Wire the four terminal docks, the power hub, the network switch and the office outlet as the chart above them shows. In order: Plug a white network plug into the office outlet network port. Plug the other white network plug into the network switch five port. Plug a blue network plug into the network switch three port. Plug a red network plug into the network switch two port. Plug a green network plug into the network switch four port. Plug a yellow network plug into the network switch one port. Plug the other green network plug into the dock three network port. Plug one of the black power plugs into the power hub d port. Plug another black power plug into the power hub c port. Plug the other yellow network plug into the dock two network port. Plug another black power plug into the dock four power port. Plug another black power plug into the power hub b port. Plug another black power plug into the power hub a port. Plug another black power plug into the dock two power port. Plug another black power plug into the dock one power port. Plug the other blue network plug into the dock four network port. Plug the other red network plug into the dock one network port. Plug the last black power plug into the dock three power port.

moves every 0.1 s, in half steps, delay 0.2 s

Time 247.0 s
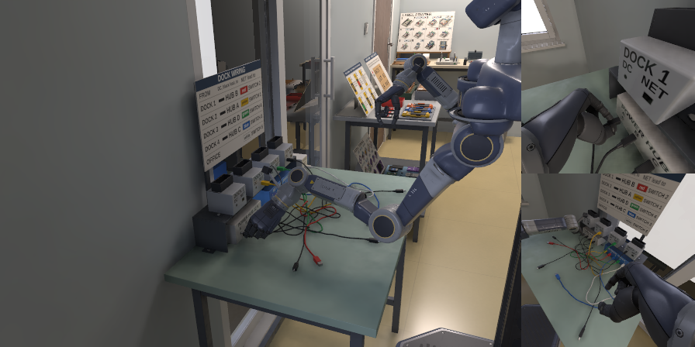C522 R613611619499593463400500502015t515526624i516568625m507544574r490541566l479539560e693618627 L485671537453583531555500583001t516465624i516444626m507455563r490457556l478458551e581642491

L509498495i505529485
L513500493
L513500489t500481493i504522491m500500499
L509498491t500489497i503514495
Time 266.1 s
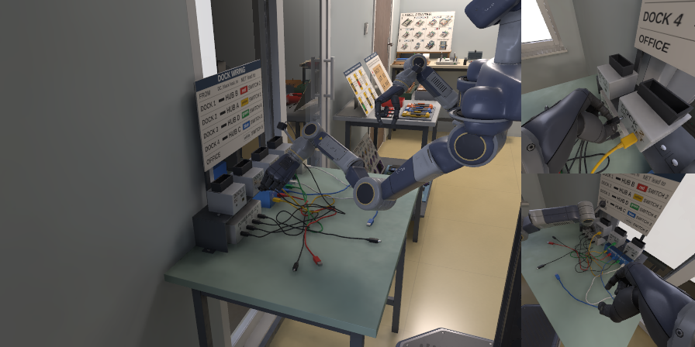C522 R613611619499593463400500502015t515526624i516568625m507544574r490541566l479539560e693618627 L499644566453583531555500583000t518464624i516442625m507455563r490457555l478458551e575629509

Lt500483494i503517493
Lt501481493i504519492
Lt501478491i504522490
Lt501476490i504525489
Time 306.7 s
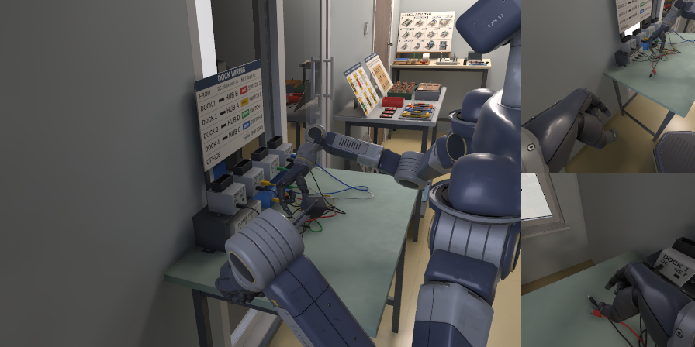C522 R521641516515582445403500474015t514526624i515568625m506543574r490540566l478539560e608622530 L499611384529593524563501422015t515474624i515432626m506457574r490460566l479461559e538624322

hold
hold
hold
hold
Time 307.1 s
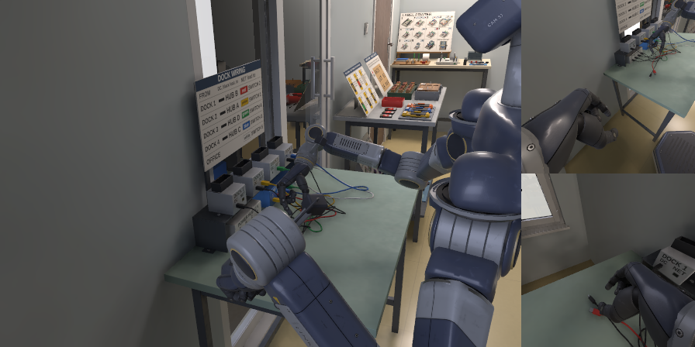C522 R521642517515582444403500474015t514526624i515568625m506543574r490540566l478539560e608622530 L499611384529593524563501422015t515474624i515432626m506457574r490460566l479461559e538624322

hold
R502510500
R502524498
R502544498
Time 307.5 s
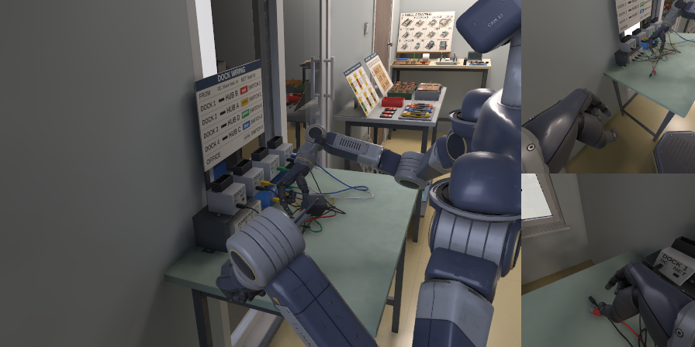C522 R521642517515582445403500474015t514526624i515568625m506543574r490540566l478539560e608622530 L499611384529593524563501422015t515474624i515432626m506457574r490460566l479461559e538624322

R502558498
R502566498
R502568498
R502568498e499516486
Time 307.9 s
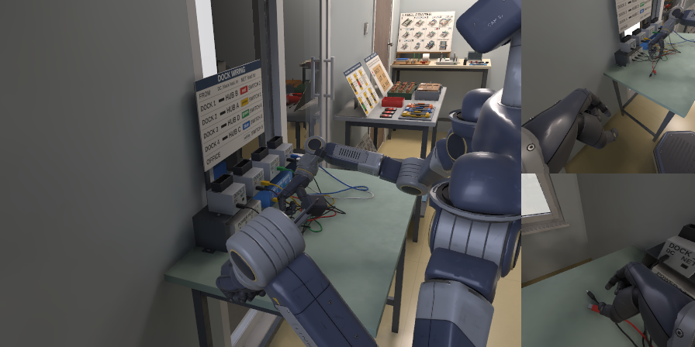C522 R521652516515582444403500474015t514526624i515568625m506543574r490540566l478539560e609626527 L499611384529593524563501422015t515474624i515432626m506457574r490460566l479461559e538624322

R502564498e499512490
R504548500
R502530500
R502514500
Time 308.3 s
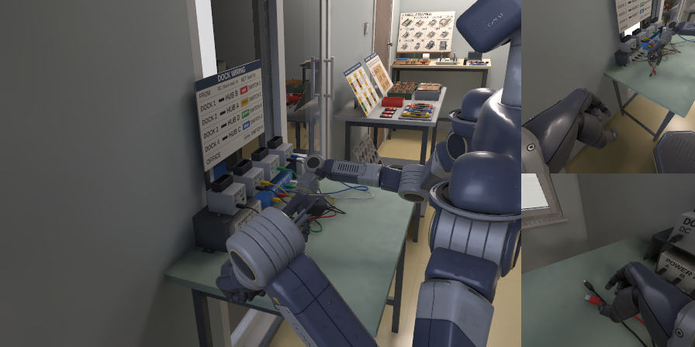C522 R521667516515582444403500474015t514526624i515568625m506543574r490540566l478539560e609630524 L499611384529593524563501422015t515474624i515432626m506457574r490460566l479461559e538624322

hold
hold
R502498498500498500500
hold
hold
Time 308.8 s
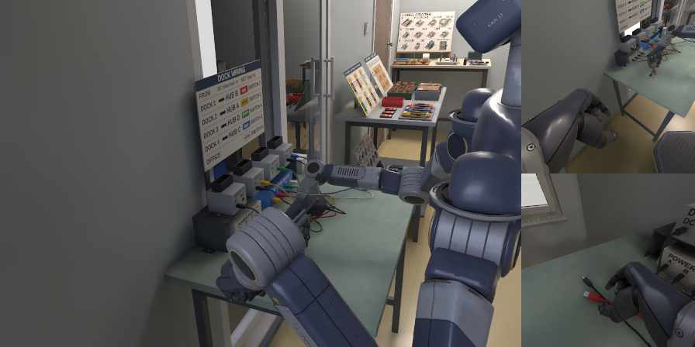C522 R521670516515582444403500474015t514526624i515568625m506543574r490540566l478539560e609631523 L499611384529593524563501422015t515474624i515432626m506457574r490460566l479461559e538624322

R505510492
R508522483500502500500t501504500i500496500
R508526479i500495500
R508524483t500504500
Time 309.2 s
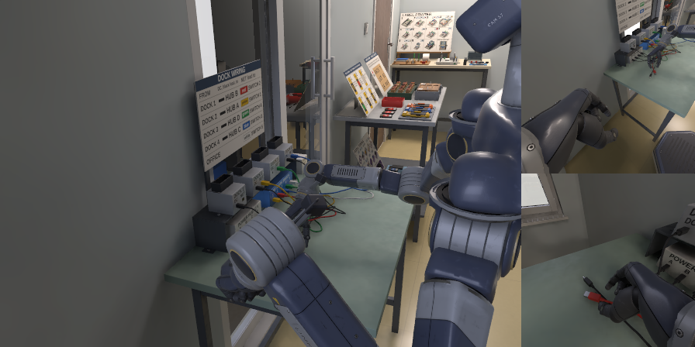C522 R522671516515582444404500473015t514526624i515568625m506543574r490540566l478539560e609632523 L499611384529593524563501422015t515474624i515432626m506457574r490460566l479461559e538624322

R505516488t500504500i500495500
Ri500495500
Rt499503500i500495500
R502504498t499504500i501494500
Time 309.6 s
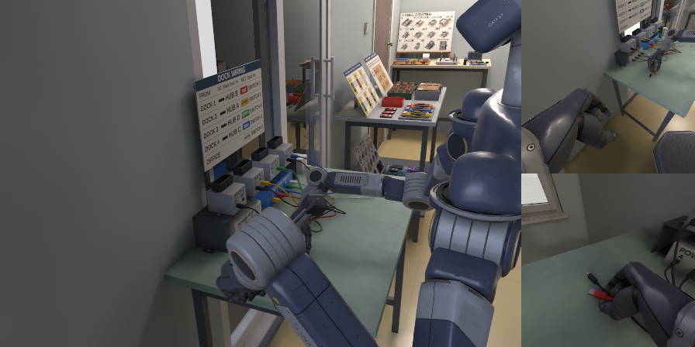C522 R523675512515582444403500474008t516530624i515563625m506543574r490540566l478539560e610635520 L499611384529593524563501422015t515474624i515432626m506457574r490460566l479461559e538624322

Rt499499500i501494500
Rt499499500i501493500
Rt499506499i501493498
Rt501518495i503482493m500500498r500501498l501500498
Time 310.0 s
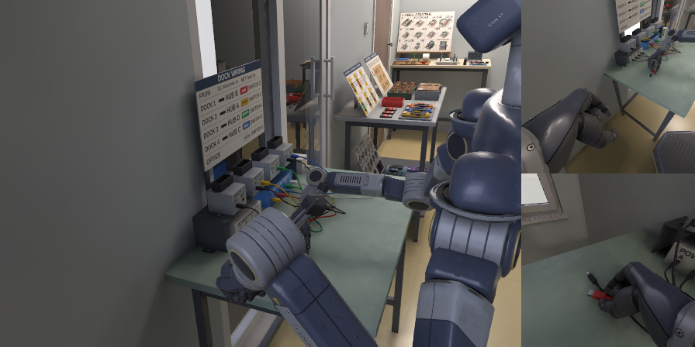C522 R522675512515582444403500474005t516531625i516559626m506543574r490540566l478539560e610635520 L499611384529593524563501422015t515474624i515432626m506457574r490460566l479461559e538624322

Rt502528490i505473487m500500497r500500497
Rt502531487i505470485m500500497l501500497
Rm500500497r500500497
Rm500500497r500500497l500500498
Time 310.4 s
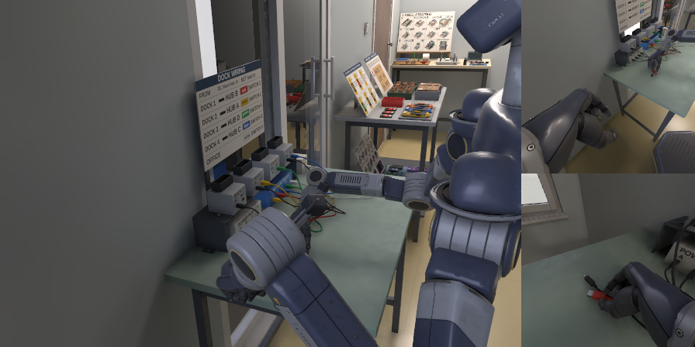C522 R523675512515582444403500474003t516532625i516556626m506543572r490540564l479539558e610635520 L499611384529593524563501422015t515474624i515432626m506457574r490460566l479461559e538624322

Ri505471485m500500497r500500497l500500498
R502502498m500500497r500500497l500500498
R502490498
R502474500500502502500m500500497r500501497l500501498
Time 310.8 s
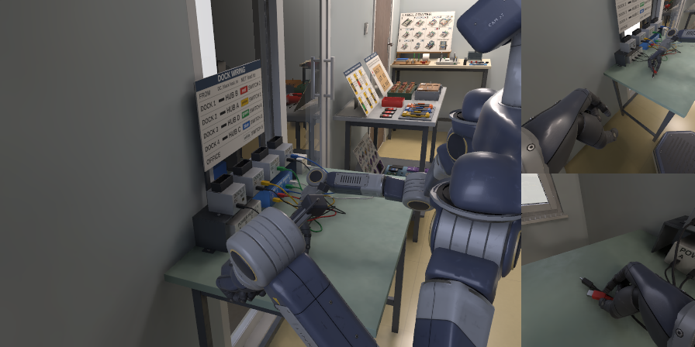C522 R523676512515582444403500474002t516533624i517556626m506544569r490540561l479540555e610635520 L499611384529593524563501422015t515474624i515432626m506457574r490460566l479461559e538624322

R502450502500510502500t502527490i505473488m500500497l500501498
R506430505500520500500t501519494i503481492m500500497r500501498l500501498e527494509
R507412509500532500500t501515496i503485495m500501498r500501498l500501498e539496508
R505402511500542502500i503484494m500501498e542500502
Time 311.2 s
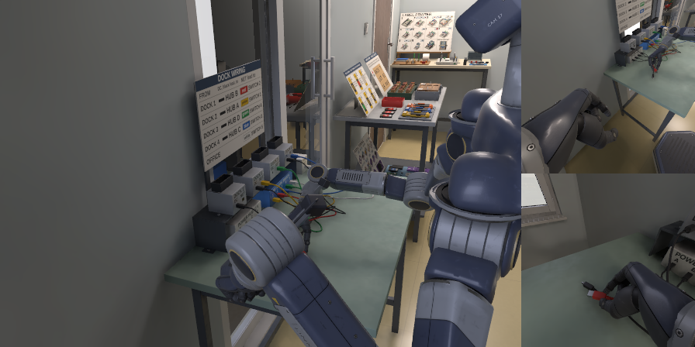C522 R522670512513582444403500477002t515533624i516557626m506544565r490541558l478540553e612635520 L499611384529593524563500422015t515474624i515432626m506457574r490460566l479461559e538624322

R505404512500548502500t502517495i503483494r500501499l500501499
R503414514498552500500t502520493i503480492r500502499
R499432516498554500500t503523492i504477490
R497448516498554502500t503525490i503475488
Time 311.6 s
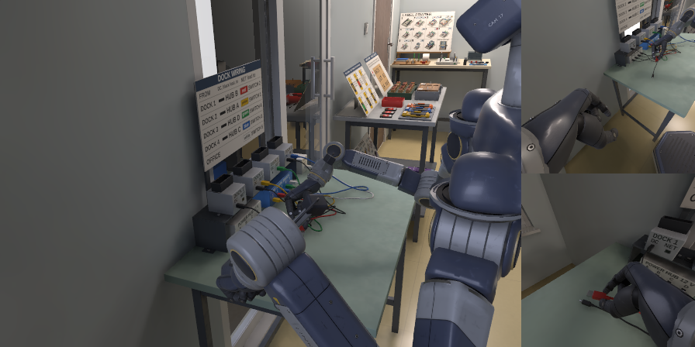C522 R523650515495582443400499507003t515533625i516557626m506545563r490542556l478542551e621634521 L499611384529593524563501422015t515474624i515432626m506457574r490460566l479461559e538624322

R495464516500554502500t505527489i503472486
R492476517500554500500t506530487i506470485e507508493
R490484517500554500500i506471485e499508492
R488490517500554500500t505530487e489512487
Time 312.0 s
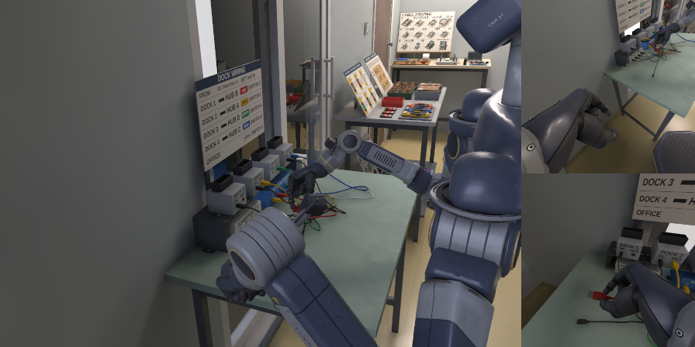C522 R521638519472582450412498547003t514533625i516556626m506545562r490543555l478542551e626636518 L499611384529593524563501422015t515474624i515432626m506457574r490460566l479461559e538624322

R486494517500554502500e479514486
R486498517500554500500e471512489
R486500517500554500500e463508493
R484500519502554500500e456504496
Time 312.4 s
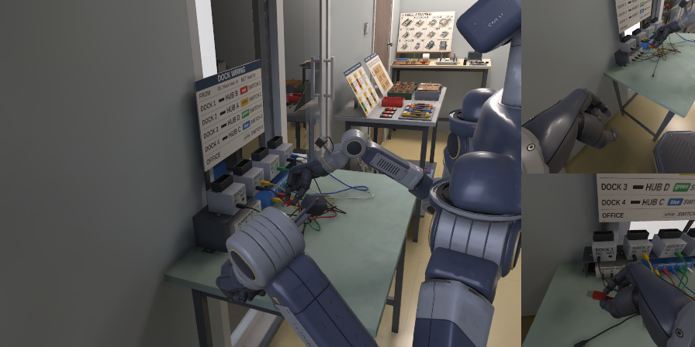C522 R517636523453581465438498579002t514533625i516557626m506545562r490543555l478542551e624639516 L499611384529593524563501422015t515474624i515432626m506457574r490460566l479461559e538624322

R484500519502554500500e448498501
R484500519502554500500e442492503
R484500519502556500500e435486504
R482502518500556500500e429480506
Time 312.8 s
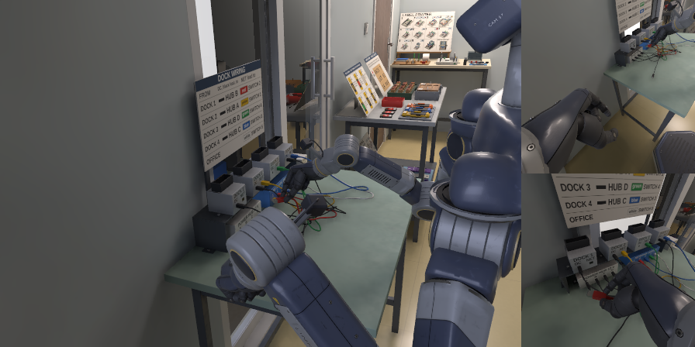C522 R513636528443581487475497597002t514533625i516557626m506545562r490543555l478542551e614640515 L499611384529593524563501422015t515474624i515432626m506457574r490460566l479461559e538624322

R478504520500554500500
R474506522502552500500
R466516523502548500500
R457528528502540500500t505523492i504477491
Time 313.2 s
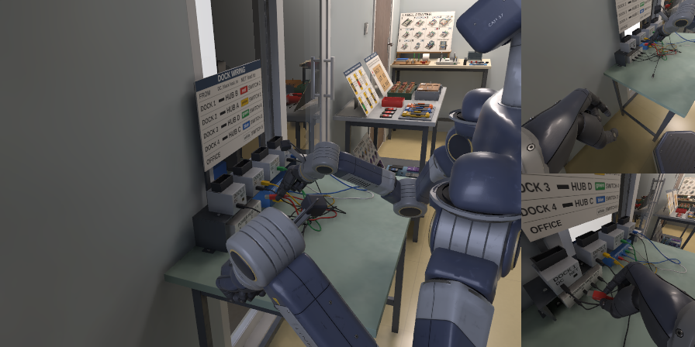C522 R509636533443581512516497599002t514533625i516557626m506545562r490543555l478542551e600636515 L499611384529593524563501422015t515474624i515432626m506457574r490460566l479461559e538624322

R453530528500524500500t504519493i503481492
R456526524500512500500t504516495i503483494
R466518519t504519494i504480492e472480499
R477510514t503522492i504477490
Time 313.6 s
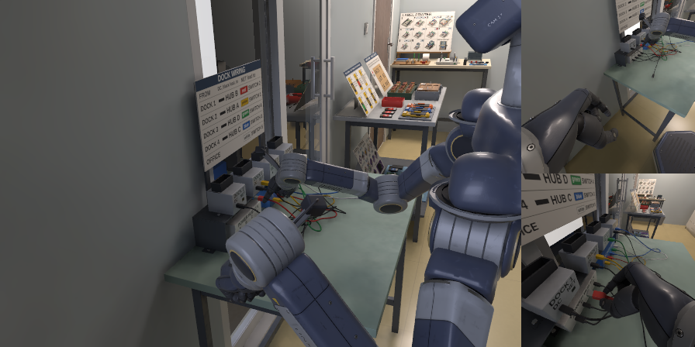C522 R499641540449581529544496590003t515533625i516557626m506545562r490543555l478542551e585631513 L499611384529593524563501422015t515474624i515432626m506457574r490460566l479461559e538624322

R489504507t503525490i503474488
Rt503517494i500482492
Rt504515496i500484494
hold
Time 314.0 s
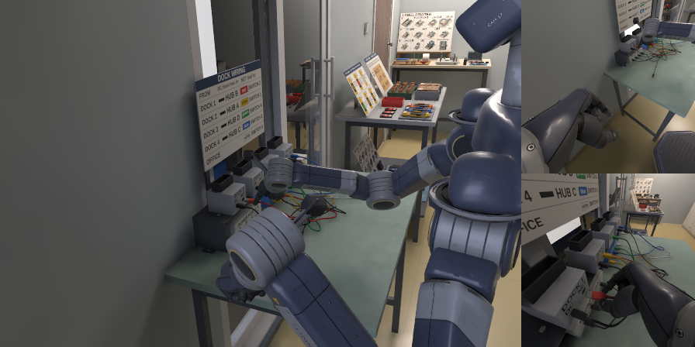C522 R493644543449581530546496589002t515534625i519557627m506545562r490543555l478542551e581628512 L499611384529593524563501422015t515474624i515432626m506457574r490460566l479461559e538624322

Ri502485494
Ri501484494
hold
hold
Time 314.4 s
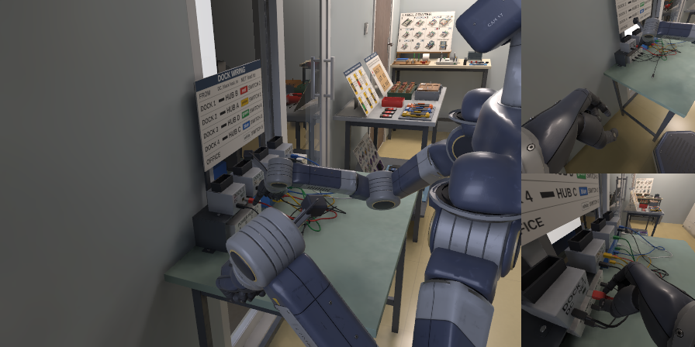C522 R493644543449581530545496589003t515533625i517557626m506545562r490543555l478542551e581628512 L499611384529593524563501422015t515474624i515432626m506457574r490460566l479461559e538624322

hold
hold
R498498502496500496500
R493496505493502489500
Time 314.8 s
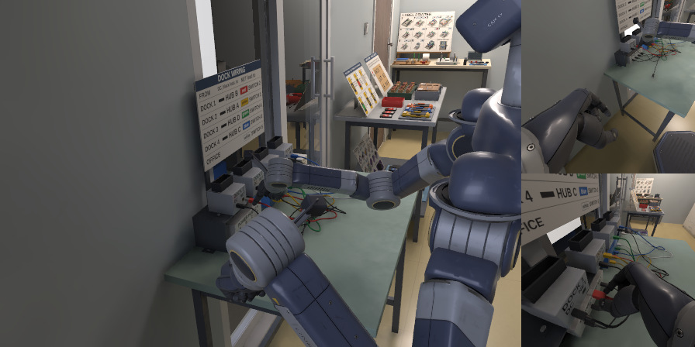C522 R493644543449581530545496589003t516533625i516557626m506545562r490543555l478542551e581628512 L499611384529593524563501422015t515474624i515432626m506457574r490460566l479461559e538624322

R491494505491502487500
R493494505491502489500
R493496505495502493500
R496498504
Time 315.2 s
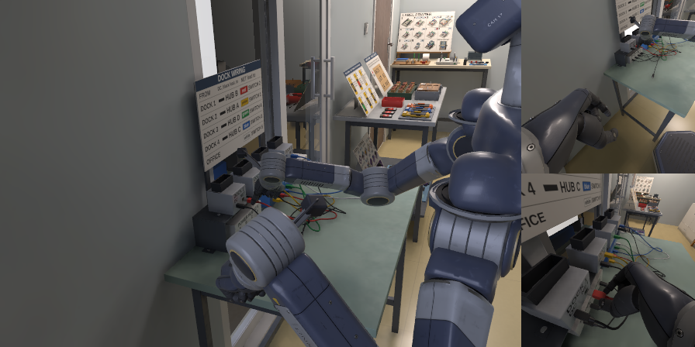C522 R492644544456586526546497589003t516533625i516557626m506545562r490543555l478542551e577625512 L499611384529593524563501422015t515474624i515432626m506457574r490460566l479461559e538624322

R496498502
R496498504
hold
Rt503518494i503482493
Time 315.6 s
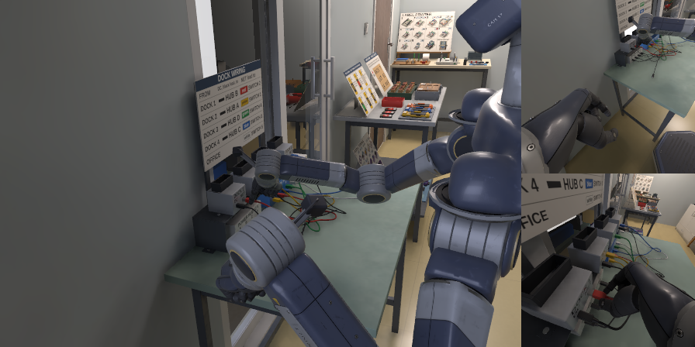C522 R490644544458587525547498588003t516533625i516557626m506545562r490543555l478542551e575623512 L499611384529593524563501422015t515474624i515432626m506457574r490460566l479461559e538624322

Rt503521492i504479491
Rt504524491i505476490
R498498500t505530487i506470485
R494498499t507541478i509459475m500500501r499500501
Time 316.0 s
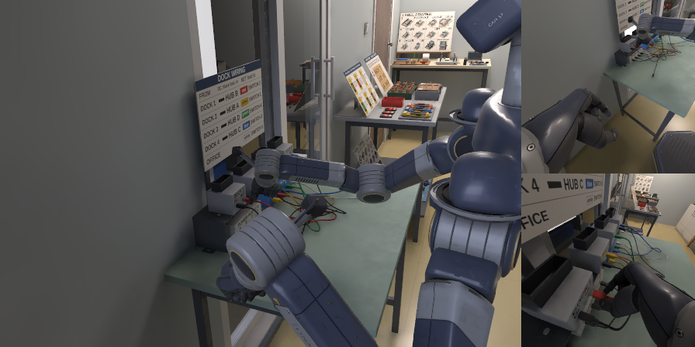C522 R490644545458587525547498588003t515533625i516557626m506545562r490543555l478542551e574623512 L499611384529593524563501422015t515474624i515432626m506457574r490460566l479461559e538624322

R490500499500502500500t507542477i510458474
R488500499i510458473
R488500499500502502500i510457472
R490498499500502502500
